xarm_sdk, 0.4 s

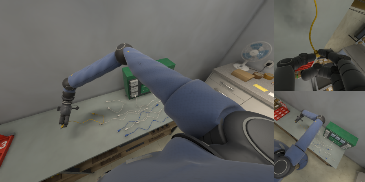R 622 377 228, -45 50 -74, -89 -27 36, 0, tips 0 -22 167, 15 5 174, -15 -25 119. Base. Head -24 47. Camera 133 -34 925, 62 -27 -73, -40 -92 0
arm.set_servo_cartesian([622.3, 376.7, 228.1, 154.2, 34.9, -88.6])
arm.set_gripper_position(0)
arm.move_thumb(0.0, -21.6, 166.6)
arm.move_index(15.2, 4.6, 173.7)
arm.move_middle(-15.2, -25.4, 119.2)
base.move(0.0, 0.0, 0.0)
head.move(-23.6, 46.9)

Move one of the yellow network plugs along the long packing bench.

arm.set_servo_cartesian([582.9, 431.8, 157.8, 154.2, 35.0, -88.6])
arm.set_gripper_position(1)
arm.move_thumb(0.0, -13.8, 162.9)
arm.move_index(15.2, -4.9, 169.1)
arm.move_middle(-15.2, -25.4, 119.4)
